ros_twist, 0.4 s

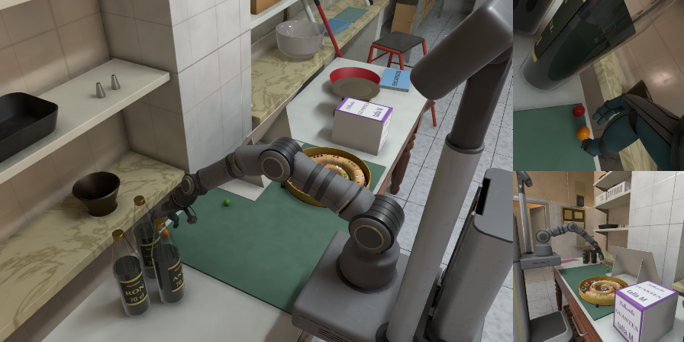R 673 38 70, 11 -19 -98, 86 51 0, 34, tips 12 16 105, 20 63 106, 6 62 105. Base. Camera -59 763 1045, 39 -69 -61, -87 -49 0

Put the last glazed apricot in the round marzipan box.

twist: {linear: {x: 0.012, y: 0.004, z: -0.003}, angular: {x: -0.02, y: -0.01, z: 0.00}}
gripper: {position: 0.034}
thumb: {thumb_x: 0.000, thumb_y: 0.000, thumb_z: 0.000}
index: {index_x: 0.000, index_y: 0.000, index_z: 0.000}
middle: {middle_x: 0.000, middle_y: 0.000, middle_z: 0.000}
cmd_vel: {linear: {x: 0.000, y: 0.000}, angular: {z: 0.000}}
